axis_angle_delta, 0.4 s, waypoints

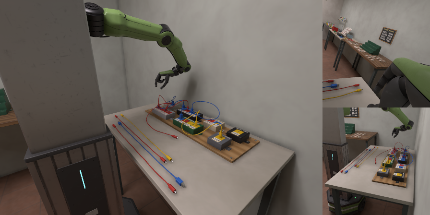R 192 -556 1023, 8 44 -89, 67 64 38, 12, tips 15 28 124, 15 67 126, 6 44 74, -10 40 65. Base. Camera -701 -35 1258, 80 -48 -36, -52 -85 -2

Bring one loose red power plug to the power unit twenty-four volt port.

position: 0.0 -0.1 -9.1; rotation: 0.90 -0.21 0.39 0.2; gripper: 1.2; thumb: -0.1 0.1 0.0; index: 0.0 0.0 0.0; middle: 0.0 0.0 0.0; ring: 0.0 0.0 0.0
base: 0.0 0.0 0.0
